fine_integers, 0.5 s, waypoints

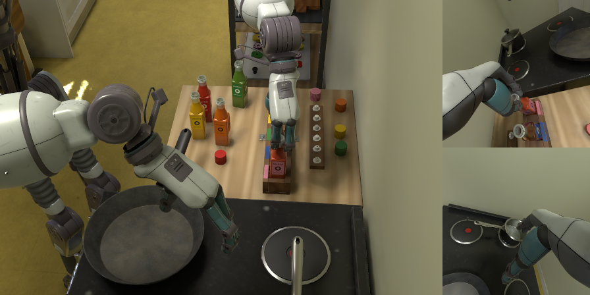R 805 -244 326, 0 0 -100, 100 0 0, 119, tips 21 -14 152, 30 130 154, 6 130 155. L 752 150 170, -3 1 -100, -68 73 2, 11, tips 22 -41 153, 35 -70 155, 8 -75 154. Base. Camera 1191 -673 1084, -42 56 -71, 83 55 -5
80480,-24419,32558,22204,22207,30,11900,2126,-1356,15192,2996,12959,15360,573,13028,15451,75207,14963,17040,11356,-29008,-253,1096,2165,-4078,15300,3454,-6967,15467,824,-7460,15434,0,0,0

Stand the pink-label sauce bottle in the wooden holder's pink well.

80534,-24498,32407,22213,22211,15,11900,2125,-1353,15192,2996,12954,15362,572,13023,15453,74749,15009,16141,11423,-29178,-116,43,2147,-4953,15012,3252,-6452,15263,857,-6946,15244,14,-8,-1
